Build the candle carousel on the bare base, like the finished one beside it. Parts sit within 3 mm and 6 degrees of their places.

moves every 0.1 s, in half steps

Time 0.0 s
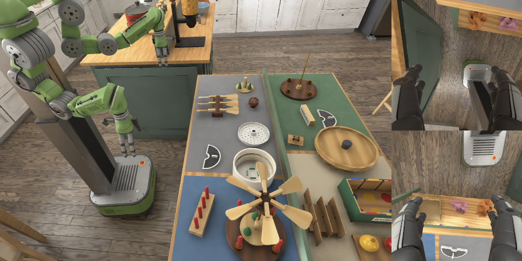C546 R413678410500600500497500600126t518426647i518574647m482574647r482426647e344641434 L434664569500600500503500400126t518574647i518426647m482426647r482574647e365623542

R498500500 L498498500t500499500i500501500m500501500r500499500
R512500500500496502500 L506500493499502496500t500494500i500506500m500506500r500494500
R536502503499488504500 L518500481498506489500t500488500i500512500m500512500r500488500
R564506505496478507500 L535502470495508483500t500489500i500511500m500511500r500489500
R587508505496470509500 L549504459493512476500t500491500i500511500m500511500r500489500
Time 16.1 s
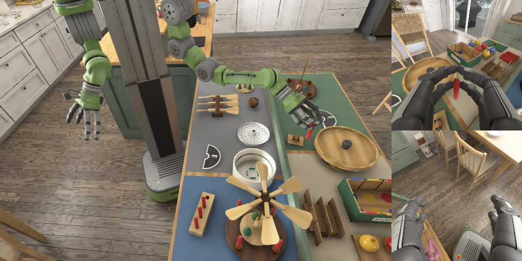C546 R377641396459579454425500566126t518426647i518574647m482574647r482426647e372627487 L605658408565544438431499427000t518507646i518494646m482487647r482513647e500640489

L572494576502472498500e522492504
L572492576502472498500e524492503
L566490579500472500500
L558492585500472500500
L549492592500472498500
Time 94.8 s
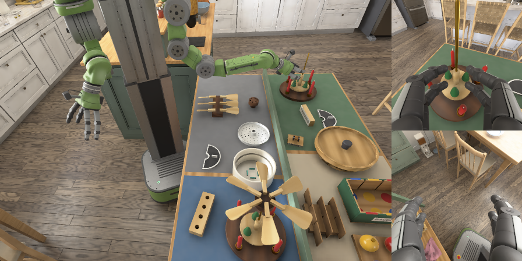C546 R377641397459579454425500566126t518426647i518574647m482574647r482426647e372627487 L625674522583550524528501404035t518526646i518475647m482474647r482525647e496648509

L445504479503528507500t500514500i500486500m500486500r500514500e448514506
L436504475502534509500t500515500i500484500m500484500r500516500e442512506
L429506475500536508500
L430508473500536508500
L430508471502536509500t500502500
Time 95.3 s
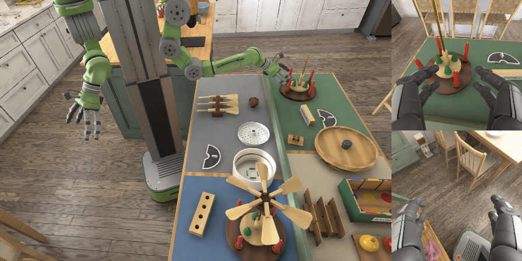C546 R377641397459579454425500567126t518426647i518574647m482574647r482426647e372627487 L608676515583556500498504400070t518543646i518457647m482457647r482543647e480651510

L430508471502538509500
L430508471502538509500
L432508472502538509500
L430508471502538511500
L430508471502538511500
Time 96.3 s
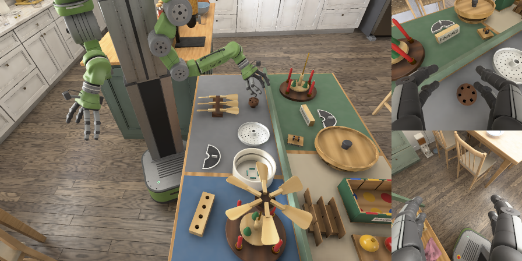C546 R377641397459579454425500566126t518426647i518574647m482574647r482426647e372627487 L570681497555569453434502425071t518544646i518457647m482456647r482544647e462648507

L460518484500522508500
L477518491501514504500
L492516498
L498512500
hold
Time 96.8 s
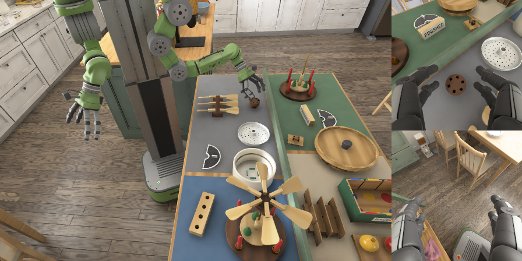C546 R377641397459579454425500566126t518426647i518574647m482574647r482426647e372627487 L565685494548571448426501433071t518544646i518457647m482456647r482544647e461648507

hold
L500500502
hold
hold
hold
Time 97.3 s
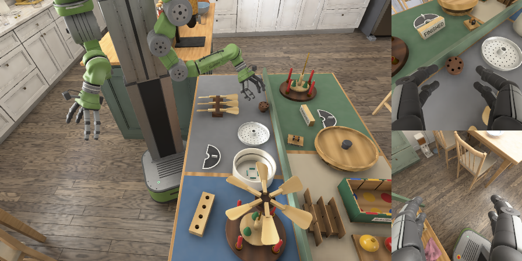C546 R377641397459579454425500566126t518426647i518574647m482574647r482426647e372627487 L565685494548571448426501433071t518544646i518457647m482456647r482544647e461648507

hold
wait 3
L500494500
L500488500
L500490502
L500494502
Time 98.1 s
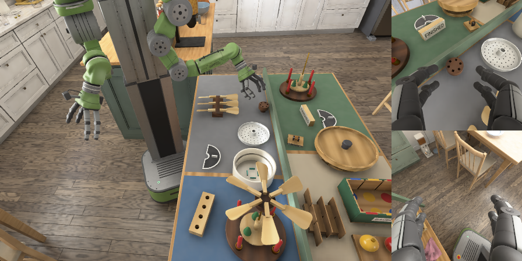C546 R377641397459579454425500566126t518426647i518574647m482574647r482426647e372627487 L565684494548571448426501433071t518544646i518457647m482456647r482544647e461648507

L500496500
hold
hold
L505494495496496497500
L515490487491492492500
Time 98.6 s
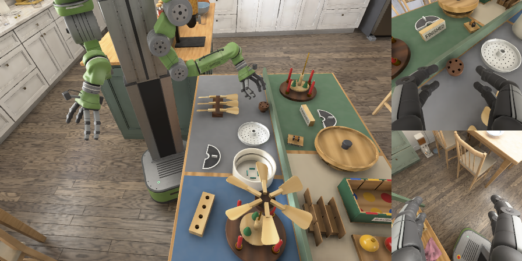C546 R377641397459579454425500566126t518426647i518574647m482574647r482426647e372627487 L565683494549570448427500432071t518544646i518457647m482456647r482544647e461648507

L525492477486488487500
L531496470485486483500
L533498468483484482500
L530500471485486483500
L523508478488488487500
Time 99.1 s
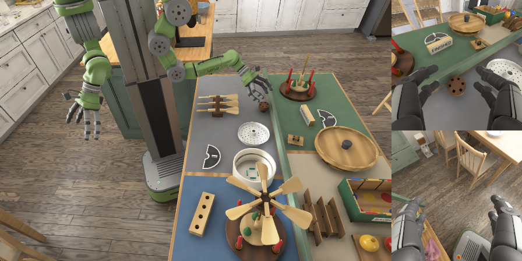C546 R377641397459579454425500566126t518426647i518574647m482574647r482426647e372627487 L574681486564555446436501424071t518544646i518457647m482456647r482544647e458650507

L513516486491492492500
L505516495
L502510500
hold
L498502500
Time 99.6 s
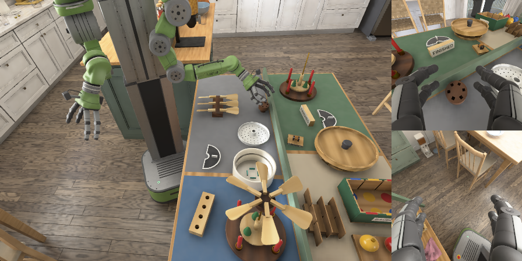C546 R377641397459579454425500566126t518426647i518574647m482574647r482426647e372627487 L576684484568550447438500421071t518544646i518457647m482456647r482544647e457651507

L498502500
hold
hold
L500520502500500498500
L500540502
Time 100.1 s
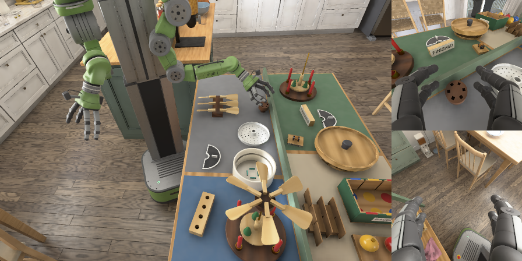C546 R376641397459579454425500566126t518426647i518574647m482574647r482426647e372627487 L576687484568550447438500421071t518544646i518457647m482456647r482544647e457652507

L500544500498500500500
L500536500
L498528502
L498514502
L498508502
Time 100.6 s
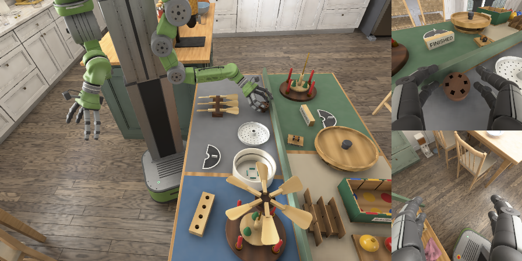C546 R377641397459579454425500566126t518426647i518574647m482574647r482426647e372627487 L576695484568550446438500421071t518544646i518457647m482456647r482544647e458653507

L500504500
hold
Li500499500
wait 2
Lt500494500i500505500m500506500r500494500
Lt500489500i500511500m500511500r500489500
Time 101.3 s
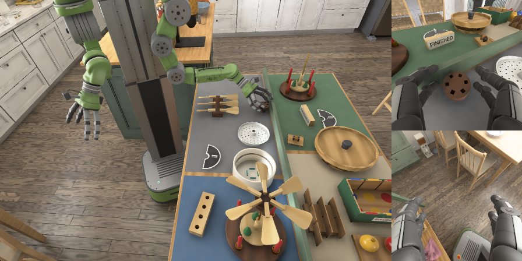C546 R376641397459579454425500566126t518426647i518574647m482574647r482426647e372627487 L576696484569549447438500421067t518541647i518457647m482459647r482541647e458653507

Lt500488500i500512500m500512500r500488500
L498502500t500490500i500512500m500511500r500489500
Lt500495500i500505500m500501500r500499500
Lt500497500i500505500r500501500
Li500502499m500503499r500497499
Lt500493499i500511498m500512498r500487498
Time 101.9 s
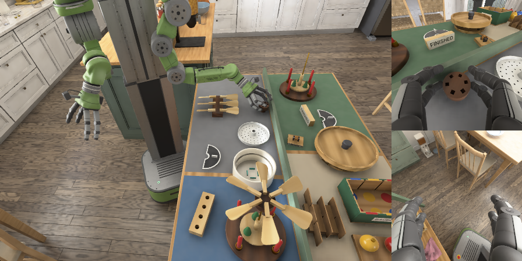C546 R376641397459579454425500566126t518426647i518574647m482574647r482426647e372627487 L576696484569549447438500421045t518528647i518467647m482466647r482535647e458653507

Lt500485496i500523494m500524494r500475494
Lt500479492i500532489m500534488r500466488
Lt500506501i500495502m500506500r500494500
Lt500514504m500506500r500494500
Lm500507500r500493500
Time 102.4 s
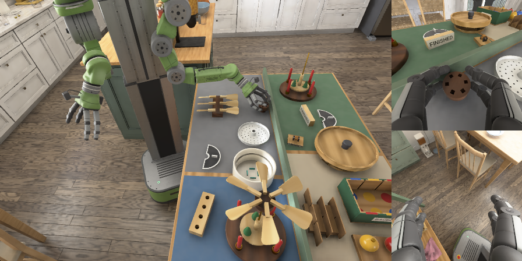C546 R376641397459579454425500566126t518426647i518574647m482574647r482426647e372627487 L576696484568550446438500421033t518525646i518476646m482466647r482534647e458653507

Lm500509499r500491499
Lm500510499r500490499
Lm500511499r500489499
Lm500512499r500488498
Lm500513498r500487498
Lm500514498r500486497
L500490500m500515497r500485497
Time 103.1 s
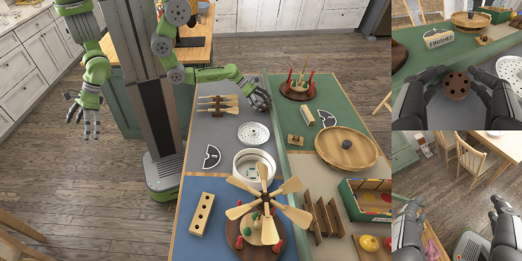C546 R376641397459579454425500566126t518426647i518574647m482574647r482426647e372627487 L576696484568550446438500421040t518528647i518472647m482467648r482533647e458653507

L500470500m500516497r500484497
L502444500m500517496r500483496
L500424502m500518496r500482496
L507412507m500519496r500481496
L522404515500498500500m500520495r500480495
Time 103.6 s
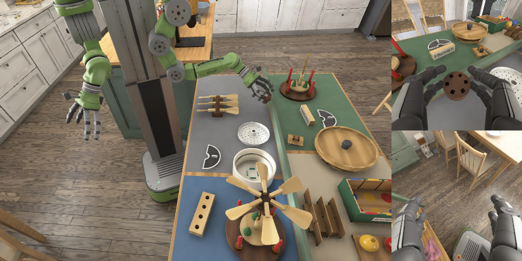C546 R376641397459579454425500566126t518426647i518574647m482574647r482426647e372627487 L577678485568550447439500421040t518528647i518472647m482467648r482533647e458651507

L541410527500496500500r500479495
L561424541500494500500m500521495r500478495
L570434547500492500500m500522494r500477494
L572436549500492500500m500523494r500476494
L572436549500492498500m500524493
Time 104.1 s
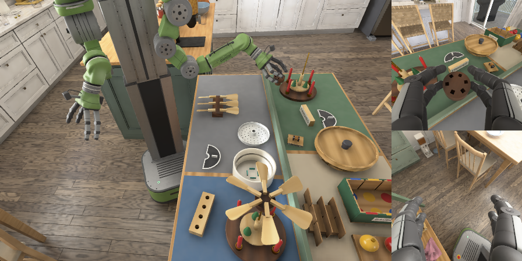C546 R377641397459579454425500566126t518426647i518574647m482574647r482426647e372627487 L595658497572550451444500417040t518528647i518472647m482467647r482533647e475648510

L572434549500492498500m500525493r500475493
L570436549500492500500r500474493
L570434549500492500500m500526492r500473492e581474525
L570436547500492500500m500527492r500472492e576472526
L572434549502492498500r500471491e576464526
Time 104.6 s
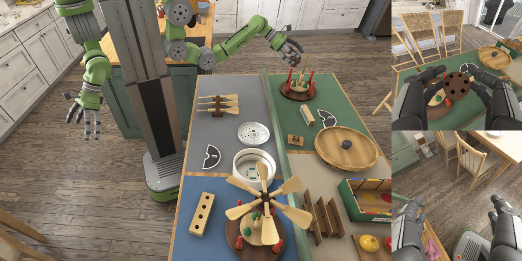C546 R377641397459579454425500566126t518426647i518574647m482574647r482426647e372627487 L615640511575549456449500414040t518528647i518472647m482467647r482533647e498641517

L570436549502492498500m500528491r500470491e572458527
L568436549500490500500m500529491r500470490e570454527
L568438549500490500500m500530490r500469490e570452527
L566438546500492498500r500468490
L550466535500494498500m500531490r500467489
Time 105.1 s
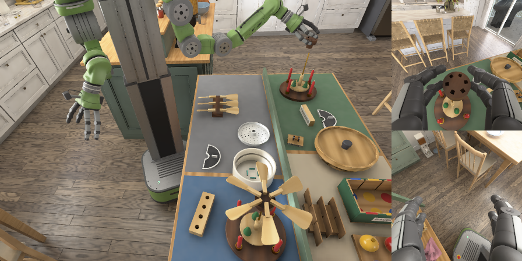C546 R377641397459579454425500566126t518426647i518574647m482574647r482426647e372627487 L634624524578549461455500411040t518528647i518472647m482467647r482533647e518627525

L525510519m500532489
L507534507m500533489r500466488
L500526500m500533488r500465488
L496512499m500534488r500465487
L496506499m500535487r500464487
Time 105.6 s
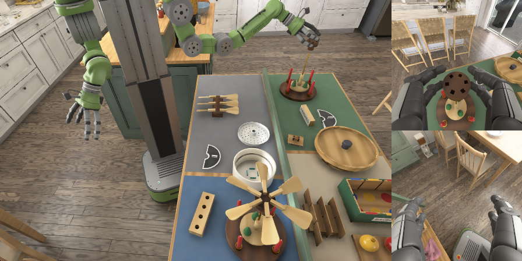C546 R377641397459579454425500566126t518426647i518574647m482574647r482426647e372627487 L637629526578549462456500410040t518528647i518472647m482468647r482533647e520627526

Lr500463487
L498500500m500536487r500463486
Lm500537486r500462486
Lr500461485
Lm500538485
Lr500460484
Lm500539485r500459484
L496496499m500540484
hold
L496498499
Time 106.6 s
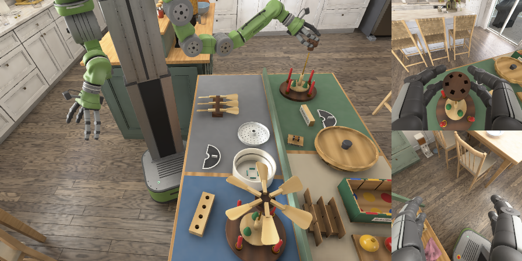C546 R377641397459579454425500566126t518426647i518574647m482574647r482426647e372627487 L636630525578549462456500410040t518528647i518472647m482468647r482533647e520628526

Lm500541484
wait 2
L496506501
L496514501500498500500
L498518502
L498518500
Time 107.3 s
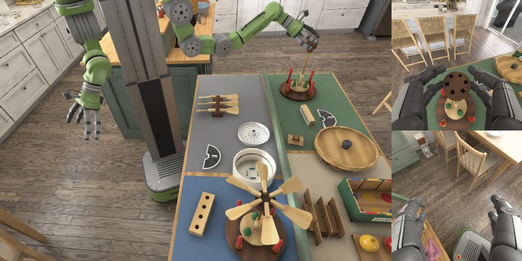C546 R377641397459579454425500566126t518426647i518574647m482574647r482426647e372627487 L636633526579549463457500410040t518528647i518472647m482468647r482533647e519629526

L498518500
L498520500
L496528501
L496534501
L498526502
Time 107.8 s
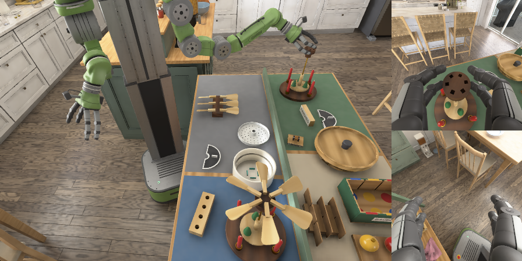C546 R377641397459579454425500566126t518426647i518574647m482574647r482426647e372627487 L636640526579549463457500410040t518528647i518472647m482468647r482533647e517632525

L498516500
L498512500
L498510500
hold
L496500499
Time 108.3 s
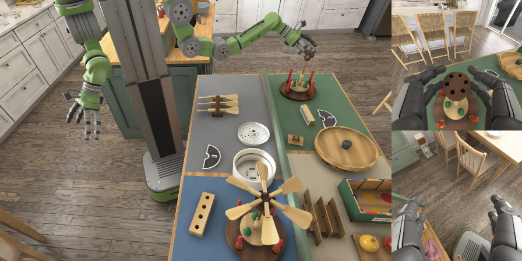C546 R377641397459579454425500566126t518426647i518574647m482574647r482426647e372627487 L636644526579549463457500410040t518528647i518472647m482468647r482533647e516633525

hold
hold
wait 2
Lt500507500i500493500m500535486r500465486
Lt500512500i500488500m500529489r500471489
Lt500514500i500486500m500525491r500475491
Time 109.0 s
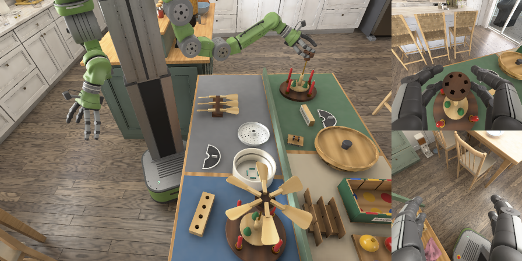C546 R377641397459579454425500566126t518426647i518574647m482574647r482426647e372627487 L636644525579549463457500410056t518537647i518464647m482467647r482533646e516633525

Lt500509500m500523492r500477492
L498498502m500522493r500478493
Lm500520494r500480494
Lm500518494r500482495
Lm500516495r500484495
Lm500515496r500485496
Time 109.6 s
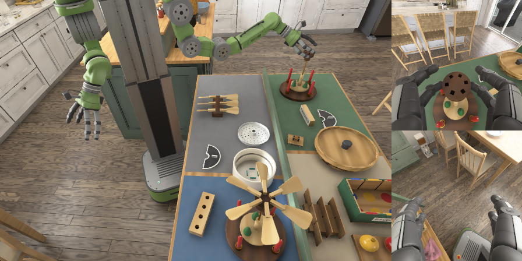C546 R377641397459579454425500566126t518426647i518574647m482574647r482426647e372627487 L636644525579549463457500410070t518543647i518457647m482467645r482533645e516633525

Lm500513497r500487497
Lm500511498r500489498
Lm500509498r500491498
Lm500508499r500492499
Lm500506499r500494499
Lm500504500r500496500
Lm500502500r500497500
Lm500501500r500499500
Lm500499500r500501500
Lm500498501r500502500
Lm500496501r500503500
Lm500494501r500505501
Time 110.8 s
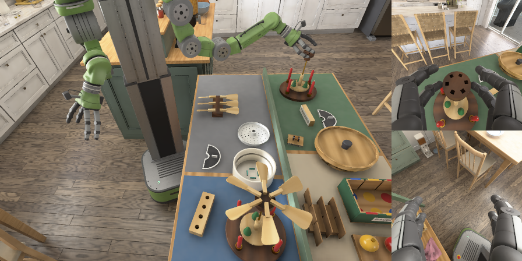C546 R377641397459579454425500566126t518426647i518574647m482574647r482426647e372627487 L636644526579549463457500410070t518543647i518457647m482464646r482536646e516633525

Lm500494500r500506501
hold
Lm500497500r500503500
L494488501
L489472504
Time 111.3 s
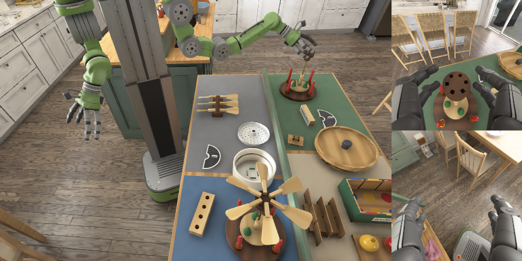C546 R377641397459579454425500566126t518426647i518574647m482574647r482426647e372627487 L636643526579549463457500410070t518543647i518457647m482457647r482542647e516633525

L487462505
L486464507
L489470506
L493480503
L496490501
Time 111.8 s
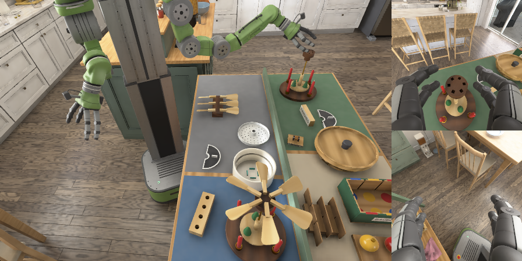C546 R377641397459579454425500566126t518426647i518574647m482574647r482426647e372627487 L633635527579549463457500410070t518543647i518457647m482457647r482543647e516631526

hold
L496496499
L496496499
hold
hold
L480500498501498504500t500494500i500505500m500505500r500495500
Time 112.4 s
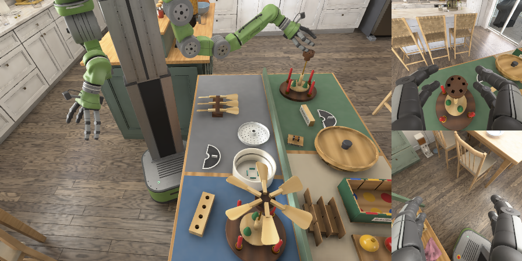C546 R377641397459579454425500566126t518426647i518574647m482574647r482426647e372627487 L633635527578550463457500410070t518543647i518457647m482457647r482543647e516631526

L458504496504496511500t500489500i500511500m500511500r500489500
L436514493505496513500t500488500i500512500m500512500r500488500
L424522493505498513500t500488500i500512500m500512500r500488500
L425532489502498511500t500488500i500512500m500512500r500488500
L434538484501496506500t500489500i500512500m500513500r500488500
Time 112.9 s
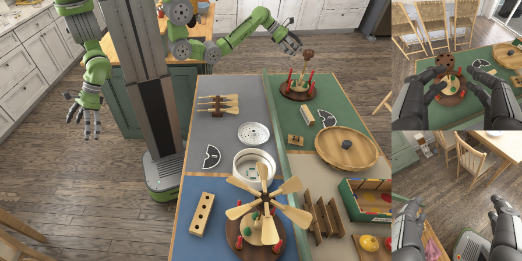C546 R377641397459579454425500567126t518426647i518574647m482574647r482426647e372627487 L615641524574559468461499408033t518524647i518474647m482474647r482525647e504635522

L452534486500496502500t500496499i500507498m500507498r500493498
L469524490500496500500t500487495i500519493m500519493r500481493
L483514494t500499500i500501500m500501500r500499500
L491508496t500492498i500510497m500511497r500490497
L494504499t500504502i500494503m500494503r500506503
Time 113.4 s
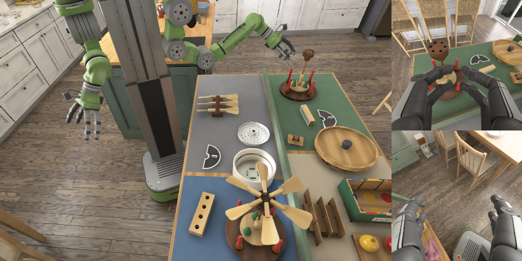C546 R377641397459579454425500566126t518426647i518574647m482574647r482426647e372627487 L609646522575559470463499407011t518514645i518487644m482488644r482512644e496640518

L494502499
hold
Lt500502501
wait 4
L500500502
hold
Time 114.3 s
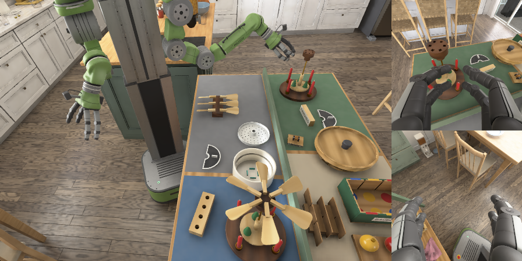C546 R377641397459579454425500566126t518426647i518574647m482574647r482426647e372627487 L609646522575559469463499407021t518519647i518481646m482482646r482518646e495640518

hold
hold
B503498500
B512491504
L496498497500498500500 B524482508
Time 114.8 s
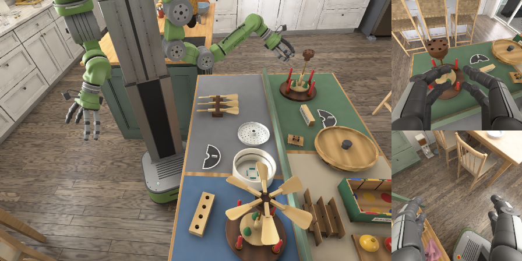C546 R377640394459578453425501566126t518426647i518574647m482574647r482426647e372627484 L608647522575559470464498407021t518519647i518481646m482482646r482518646e494640516

B535474512
B542469514
B545467515
B543469515
B536474513
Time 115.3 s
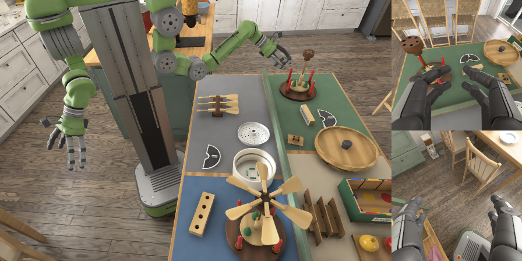C546 R374642361462579452421500562126t518426647i518574647m482574647r482426647e365627456 L598646501577559475469500405021t518519647i518481646m482482646r482518646e486640494

B526481509
B514490505
hold
hold
hold
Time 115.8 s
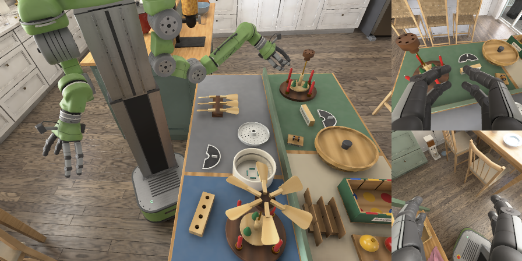C546 R374640358463579451421500561126t518426647i518574647m482574647r482426647e363627447 L597647500577559476471499404021t518519647i518481646m482482646r482518646e483640487

hold
hold
hold
hold
hold
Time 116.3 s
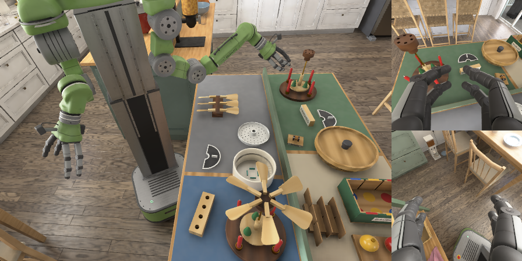C546 R374641356463579451421500561126t518426647i518574647m482574647r482426647e363627446 L597646499577559476471499404021t518519647i518481646m482482646r482518646e483640486

hold
L480508498500498502500
L457518491501496504500
L434526482502496509500
L421532478502494511500
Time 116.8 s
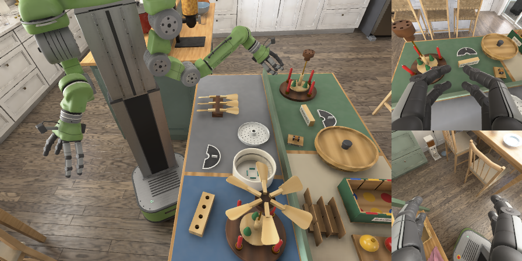C546 R375641357463579451421500561126t518426647i518574647m482574647r482426647e363627446 L586652497575563479474499404021t518519647i518481646m482482646r482518646e476642483

L413538476502494511500
L411540476504494511500
L413542476503494513500
L413544478502492513500
L413544478502492513500
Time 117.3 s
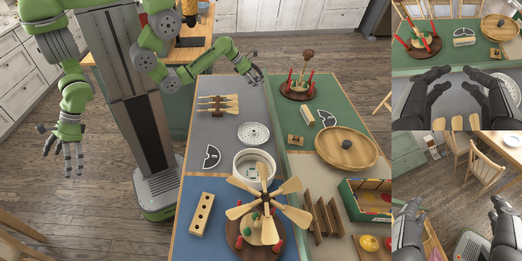C546 R374641357463579451421500561126t518426647i518574647m482574647r482426647e363627446 L562663490569571486481499402021t518519647i518481646m482482646r482518646e454644474

L413542476503494513500
Re500498500 L415540477503494513500e424500474
Re500496500 L413542478502494513500e425510479
Re500496500 L415542478502494513500e424510480
Re500496502 L415542478502494513500e422504484
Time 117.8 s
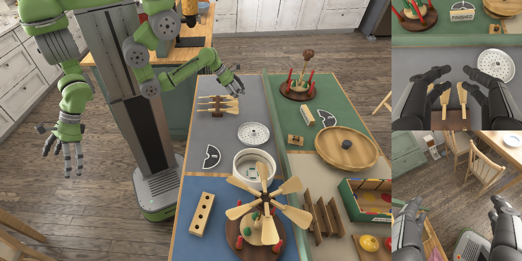C546 R374641357463579451421500561126t518426647i518574647m482574647r482426647e363626447 L538675484561579492487499401021t518519647i518481646m482482646r482518646e431644466

Re500496502 L420546480502494513500e425502489
Re500506498 L428548481502494511500
Re503506496 L451544488502496509500e451500500
L475540495
L492528498
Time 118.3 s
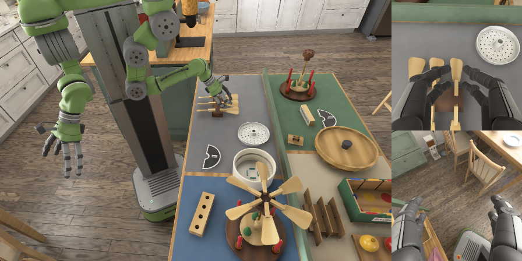C546 R374641357463579451421500561126t518426647i518574647m482574647r482426647e363627446 L524686480556583495491500400021t518519647i518481646m482482646r482518646e415644465

L498518500
L500508500
hold
hold
L502500502
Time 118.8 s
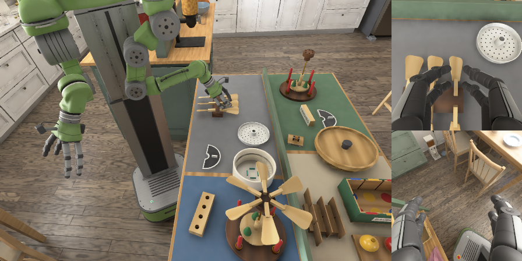C546 R374641357463579451421500561126t518426647i518574647m482574647r482426647e363627446 L524688480556583495491500400021t518519647i518481646m482482646r482518646e415643465

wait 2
L500500500
hold
L500510500500498500500
L502528500
L502534500
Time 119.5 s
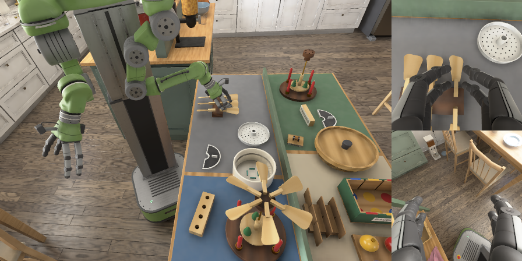C546 R374641357463579451421500561126t518426647i518574647m482574647r482426647e363627446 L524691480556583495492500400021t518519647i518481646m482482646r482518646e415644465

L502530502
L500522502
L500514500
L502508500
hold
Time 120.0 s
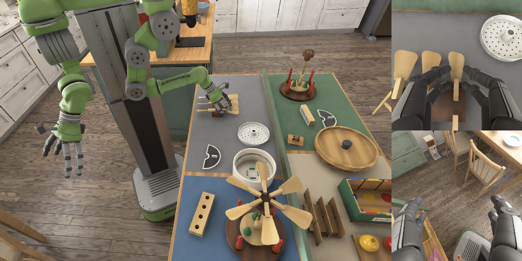C546 R374641357463579451421500561126t518426647i518574647m482574647r482426647e363627446 L524696480556583495492500400021t518519647i518481646m482482646r482518646e415644465

L500502500
hold
hold
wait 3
L502500502
hold
